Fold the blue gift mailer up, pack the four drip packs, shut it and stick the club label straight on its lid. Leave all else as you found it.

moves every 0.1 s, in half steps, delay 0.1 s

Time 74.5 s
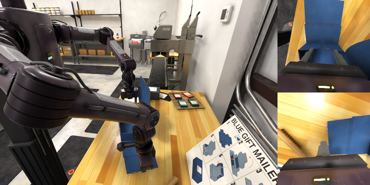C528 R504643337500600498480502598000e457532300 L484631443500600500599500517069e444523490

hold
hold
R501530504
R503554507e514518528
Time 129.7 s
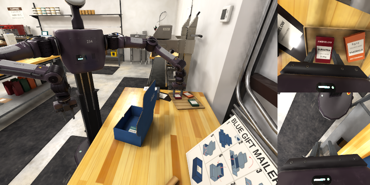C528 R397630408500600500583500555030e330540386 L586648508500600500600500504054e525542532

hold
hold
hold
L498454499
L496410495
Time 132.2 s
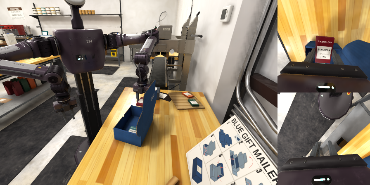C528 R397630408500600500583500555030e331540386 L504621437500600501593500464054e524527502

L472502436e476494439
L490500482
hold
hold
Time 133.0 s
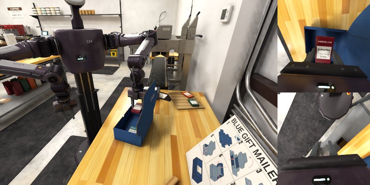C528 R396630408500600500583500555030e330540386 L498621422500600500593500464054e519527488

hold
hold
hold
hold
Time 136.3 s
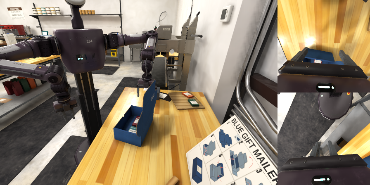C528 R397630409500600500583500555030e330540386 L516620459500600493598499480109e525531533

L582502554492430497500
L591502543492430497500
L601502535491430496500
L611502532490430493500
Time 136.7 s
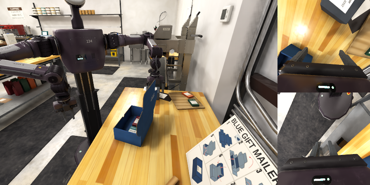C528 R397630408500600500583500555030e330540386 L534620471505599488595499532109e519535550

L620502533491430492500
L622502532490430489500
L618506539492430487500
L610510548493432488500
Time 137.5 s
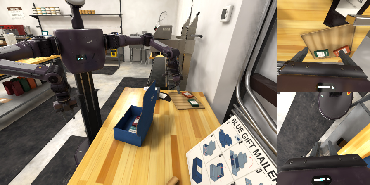C528 R397630408500600500583500555030e330540386 L584623491531595497516498599109e519536550

L581520577501430484500
L571524575500436486500
L541514543499462490500
L510504514
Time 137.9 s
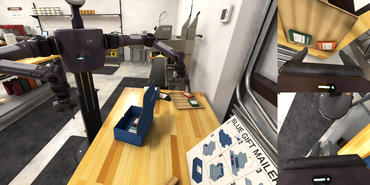C528 R397630408500600500583500555030e330540386 L602628508538591515464500593109e523536541

hold
L496498499500500500500
hold
hold
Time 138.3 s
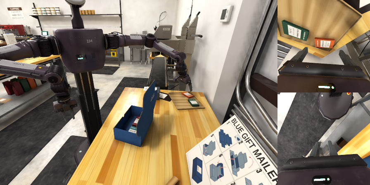C528 R396630408500600500583500555030e330540386 L603628510539591517459500591109e523536540

hold
hold
L496500499
hold
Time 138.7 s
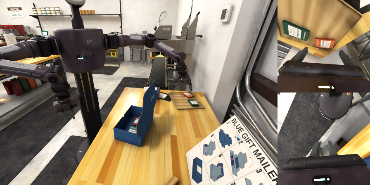C528 R397630408500600500583500555030e330540386 L604629510538591517459500591109e523536540

L496500499
hold
hold
L512530510
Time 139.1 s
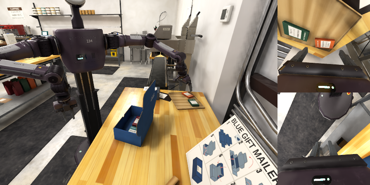C528 R397630408500600500583500555030e330540386 L603629510538591517459500591109e523536540

L524556518500498500500
L527560518
L523552513e507532464
L517544511e503534473
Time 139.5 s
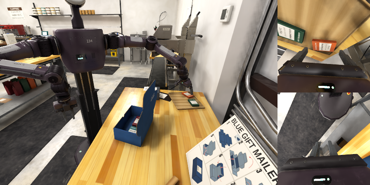C528 R397630408500600500583500555030e330540386 L609639513538591518458500591109e524540533

L512538508
L509526501
L508514495
L505506496
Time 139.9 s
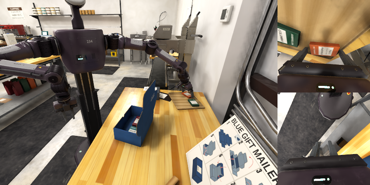C528 R397630408500600500583500555030e330540386 L612647514538591517458500591109e525548527

hold
hold
L496500502500500500478
L497500501
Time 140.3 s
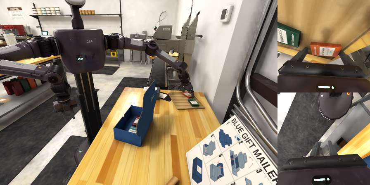C528 R397630408500600500583500555030e330540386 L612647514538591517458500591109e525549525

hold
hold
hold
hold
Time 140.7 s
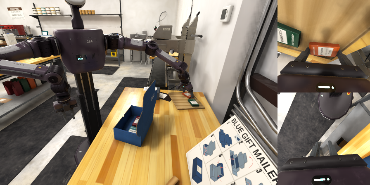C528 R397630408500600500583500555030e330540386 L612647514538591517458500591093e525549525

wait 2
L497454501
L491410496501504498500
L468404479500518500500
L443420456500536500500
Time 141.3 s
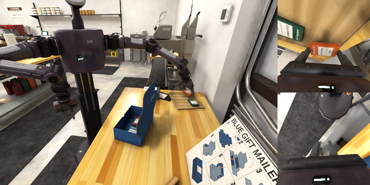C528 R397630408500600500583500555030e330540386 L612638513539591517459500591093e525543532

L421444434500552500500
L407466420500564500504
L397478416500568500504
L392482417500568500500
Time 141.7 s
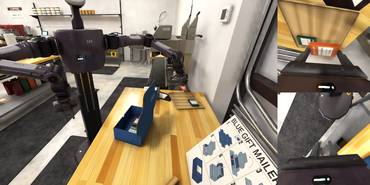C528 R396630409500600500583500555030e330540386 L596624500542591502495500600093e519537550

L386484423500570500500
L380488431499572502500
L373492446499572502500
L369494455499572502500
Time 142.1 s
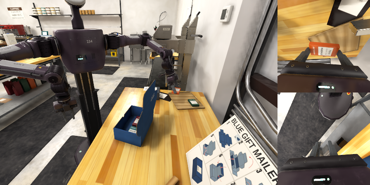C528 R397630408500600500583500555030e330540386 L572621483538591481546499589093e514537560

L367498463500574500500
L367500466500574500500
L375500464499572502500
L385502463499572502500
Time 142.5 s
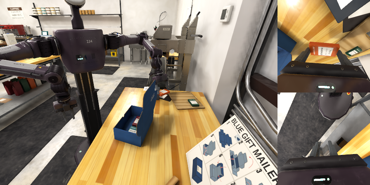C528 R397630408500600500583500555030e330540386 L544620474522591464586499551093e508536567

L399504458499574502500
L411502449500572500500
L418502432500566500500
L421502412500558500500
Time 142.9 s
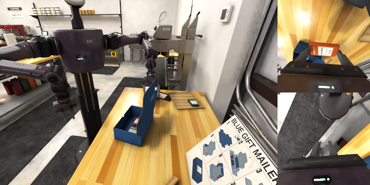C528 R397630408500600500583500555030e330540386 L521620464500591458600500498093e511536564

L429502396500542500500e558508390
L436502386500524500500e549502377
L445502383500510500500e537502371
L449502381e523506369
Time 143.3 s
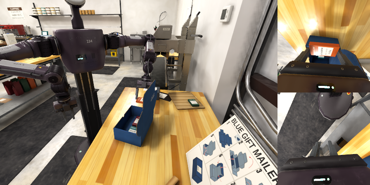C528 R397630408500600500583500555030e331540386 L506620442486591461594500466093e523538540

L452500380497500501500e511500371
L452502383e498498372
L453502381498500499500e485506373
L455502387e475504378
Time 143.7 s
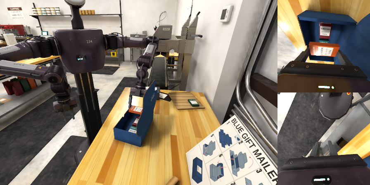C528 R396630408500600500583500555030e330540386 L496621415485591461593500465093e526539512

L471502428
L491500477
hold
hold
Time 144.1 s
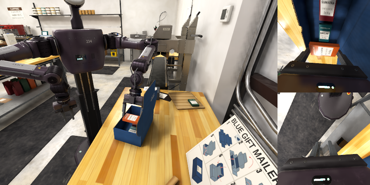C528 R396630408500600500583499555030e330540386 L489621398485591461593500464093e522541495

L501502506
hold
L500504500
L502504501
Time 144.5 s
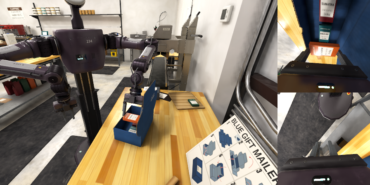C528 R396630408500600500583500555030e330540386 L490621399485591460594500465093e522541495

hold
hold
hold
hold
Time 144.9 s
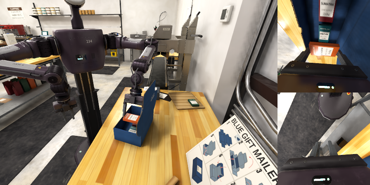C528 R396630408500600500583500555030e330540386 L490621399485591460593500465093e522541495

L497540498500502500500
L496576495
L497588498
L500582500
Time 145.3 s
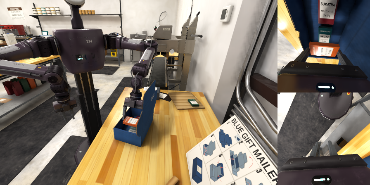C528 R396630408500600500583500555030e330540386 L489629398485591461593500464093e521545493

L501564503
L501540503498500499512e495506490
L498518503
L498506503500500500500
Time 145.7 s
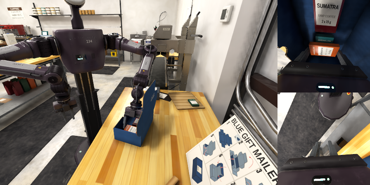C528 R396630408500600500583500555030e330540386 L490643398485591461593500464093e519551491

hold
hold
hold
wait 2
L501498503
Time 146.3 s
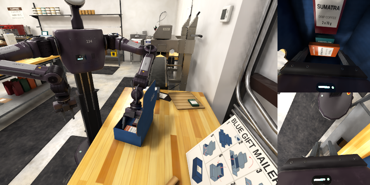C528 R396630408500600500583500555030e330540386 L489644398485591461593500464105e519551491

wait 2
L499502502
hold
L499494502
L499454502
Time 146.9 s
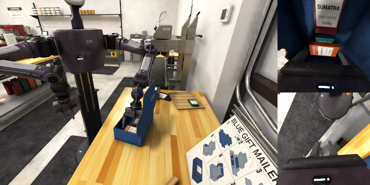C528 R396630408500600500583500555030e330540386 L489644398485591461593500464105e519551491

L502412504
L506400520
L515410543e521446548
L530446579
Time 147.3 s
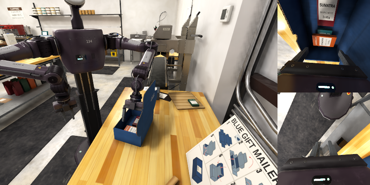C528 R396630408500600500583499555030e330540386 L490628400485591460593500464105e522544496

L541482608500500500503
L547498622
L548502624502500501504
L547502622
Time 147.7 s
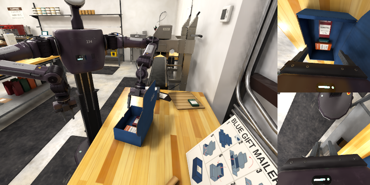C528 R396630408500600500583499555030e330540386 L498620421485591460593499464105e526539518

L548502620500498500503
L552502618500488500500
L560502613502476501500
L570500598500458500500
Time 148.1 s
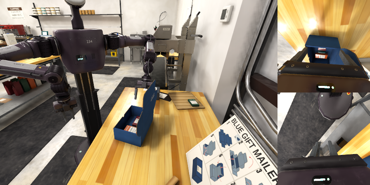C528 R397630408500600500583500555030e330540386 L510620447487591460595500468110e520538547

L579500583500442500500
L586502566502432501500
L594502550500428500500
Re499494502 L607504541500428500500e488504514
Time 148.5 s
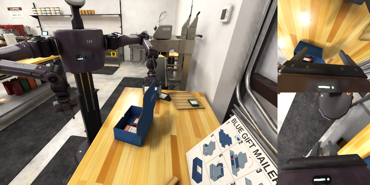C528 R396630409500600500583500555030e330540386 L527620467503591458600500508110e510535565

L617504536501430498500
L627502528501432498500
L629504525500432500500
L630506521500432500500
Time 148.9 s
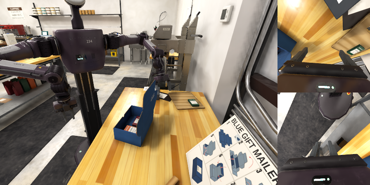C528 R397630408500600500583500555030e330540386 L553620475525591466581500559110e510536565

L628512519501430498500
L622520515501428498500
L618526510501430498500
L607528508501434498500e539508396
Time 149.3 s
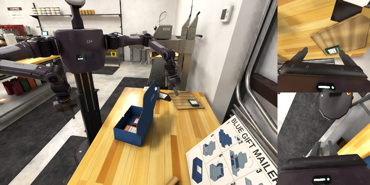C528 R397630408500600500583500555030e330540386 L582623479538591483539500592110e519537551

L594528506501438498500e531508387
L565518502501456498500
L524508499501482498500
hold
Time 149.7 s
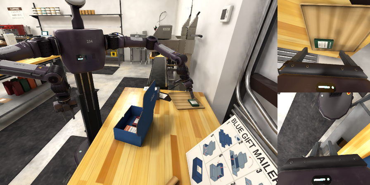C528 R397630408500600500583500555030e330540386 L603629481542591502496500600110e525540530

hold
L496500502
hold
hold
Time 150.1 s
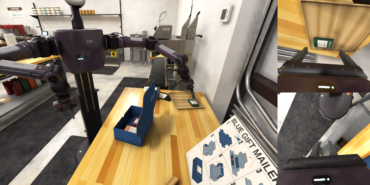C528 R396630409500600500583500555030e330540386 L603628481542591503494500600110e525540529

L496502495
hold
hold
hold
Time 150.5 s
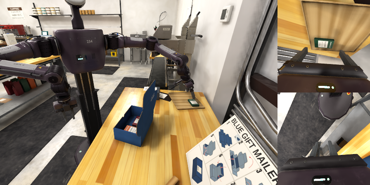C528 R397630408500600500583500555030e330540386 L603629480542591503494499600110e525540529

hold
L513532502
L527562503
L529566503
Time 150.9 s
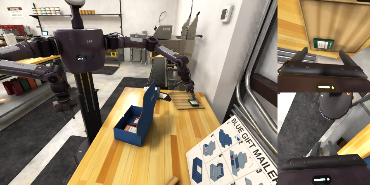C528 R396630409500600500583500555030e330540386 L605633481542591503494499600110e525542527

L526556500
L519546500
L513538502498500499500
L508522503
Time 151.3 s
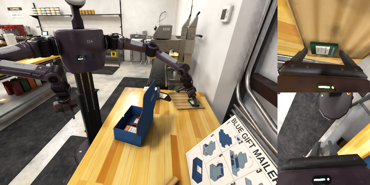C528 R397630408500600500583500555030e330540386 L611645481542591503494499600110e525550516

hold
hold
L497500501500500500478
hold
hold
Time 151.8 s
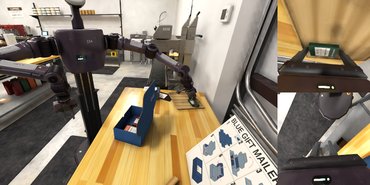C528 R397630408500600500583500555030e330540386 L612647481542591502494500600110e524552513

hold
hold
hold
hold
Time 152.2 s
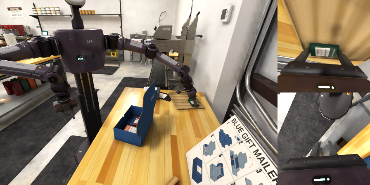C528 R397630408500600500583500555030e330540386 L612647481542591502494500600093e524552513

hold
L497500501500500500495
L497492501
L497456501
L493418500500502500500
L467408500500514500500
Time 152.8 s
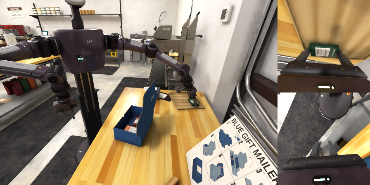C528 R397630408500600500583500555030e330540386 L612643481542591502494500600093e525550515

L437418497500528500500
L412440495500542500500
L395464493500552500500
L381478492500556500500
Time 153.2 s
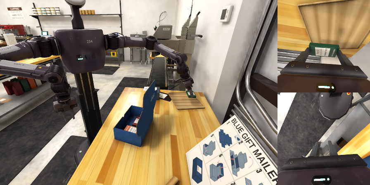C528 R397630409500600500583500555030e330540386 L600626480542591494514500599093e524539537

L376482488500558500500
L374486484499560502500
L372490483499562502500
L372496481500562500500
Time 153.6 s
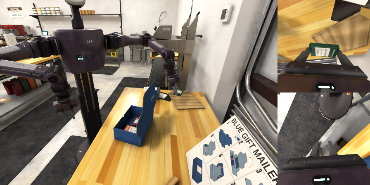C528 R397630408500600500583500555030e330540386 L574621478536590477555500584093e516537557

L370500480502562501500
L373502474501564503500
L375502471499568502500
L384502465499568502500
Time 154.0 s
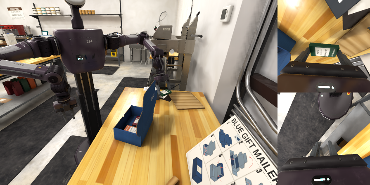C528 R397630408500600500583500555030e330540386 L546620473521591464587499549093e510535566

L395504460500568500500
L406504453500568500500
L416502442500568500500
L422502425500558500500
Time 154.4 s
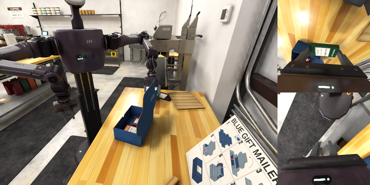C528 R397630408500600500583500555030e330540386 L523620464500591458600499499093e512535563

L429504408500544500500e552514402
L436504396502526501500e550506387
L445504390500512500500
L452502387
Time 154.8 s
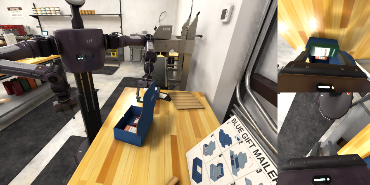C528 R397630408500600500583500555030e331540386 L508621444485591461594500465093e522538543

L454502391
L469502430
L488502475
hold
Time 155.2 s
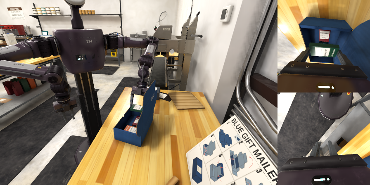C528 R396630408500600500583500555030e330540386 L499621422485591462593500463093e526541520

hold
hold
hold
hold
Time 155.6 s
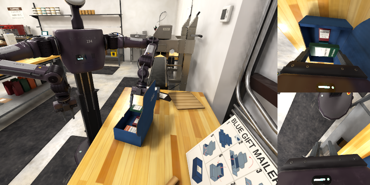C528 R396630409500600500583500555030e330540386 L499621422485591461593500464093e526541519

L501502503
hold
hold
hold
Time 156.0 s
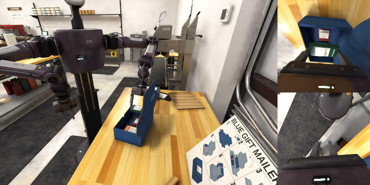C528 R396630408500600500583500555030e330540386 L499621422485591461593500464093e526541520

hold
L497540501
L496576502
L497588501e498520482
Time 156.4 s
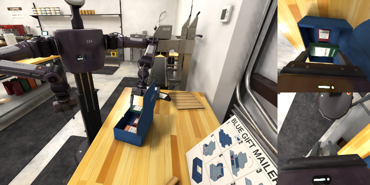C528 R396630408500600500583500555030e330540386 L499624422485591461593500464093e526542519

L499582502
L499562502
L498542503500498500511
L499520502
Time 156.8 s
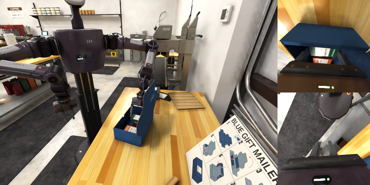C528 R397630408500600500583500555030e330540386 L499641422485591461593500464093e525548515

L499506502
hold
hold
hold
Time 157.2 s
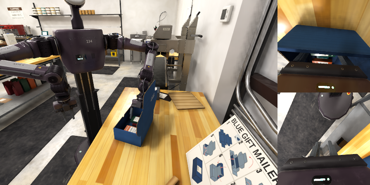C528 R396630408500600500583500555030e330540386 L499644422485591461593500464104e525549515

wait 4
L499500502
hold
L497500501
hold
hold
R496492495499476494503 L499464502
R492482490498450489504 L499426502
